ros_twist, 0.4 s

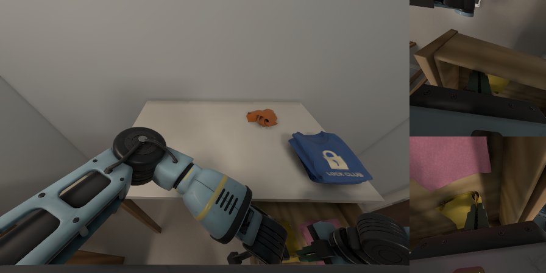R 230 -294 750, -8 34 -94, -100 -1 8, 3. L 224 -191 754, -10 -34 -94, 99 -2 -10, 3. Base. Head 0 46. Camera 202 0 1292, 70 0 -72, 0 -100 0

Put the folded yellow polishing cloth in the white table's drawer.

right_twist: {linear: {x: -0.010, y: -0.001, z: -0.023}, angular: {x: 0.00, y: 0.04, z: 0.00}}
right_gripper: {position: 0.005}
left_twist: {linear: {x: -0.011, y: 0.001, z: -0.024}, angular: {x: 0.00, y: 0.03, z: 0.01}}
left_gripper: {position: 0.005}
cmd_vel: {linear: {x: 0.000, y: 0.000}, angular: {z: 0.000}}
head: {pan: 0.00, tilt: 0.00}
